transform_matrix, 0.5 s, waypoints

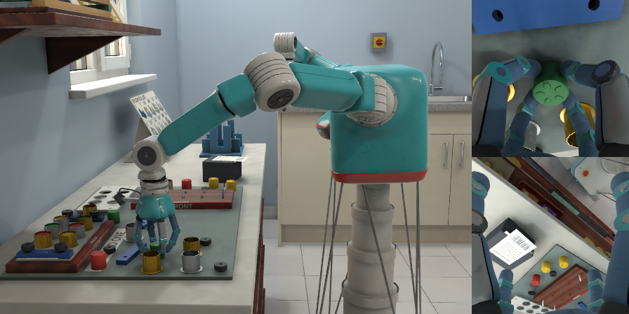R 281 -265 258, 0 0 -100, 0 100 0, 126, tips 0 -73 123, 72 0 123, 0 72 123, -72 0 123. L 501 532 31, 0 0 -100, 57 -82 0, 29, tips 0 22 123, 21 0 123, 0 -21 123, -21 0 123. Base. Camera 142 1600 457, 16 -97 -20, -99 -16 -2
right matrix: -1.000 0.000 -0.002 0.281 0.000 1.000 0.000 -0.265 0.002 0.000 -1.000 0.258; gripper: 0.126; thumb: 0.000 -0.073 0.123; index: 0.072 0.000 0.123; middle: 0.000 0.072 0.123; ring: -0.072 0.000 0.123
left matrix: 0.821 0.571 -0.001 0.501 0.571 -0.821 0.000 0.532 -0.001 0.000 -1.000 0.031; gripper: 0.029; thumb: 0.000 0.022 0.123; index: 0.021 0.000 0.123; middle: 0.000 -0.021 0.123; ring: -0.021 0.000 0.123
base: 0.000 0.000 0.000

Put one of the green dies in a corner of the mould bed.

left matrix: 0.821 0.571 -0.001 0.502 0.571 -0.821 0.000 0.532 -0.001 0.000 -1.000 0.040; gripper: 0.012; thumb: 0.000 0.009 0.118; index: 0.003 0.000 0.115; middle: 0.000 -0.004 0.115; ring: -0.003 0.000 0.115
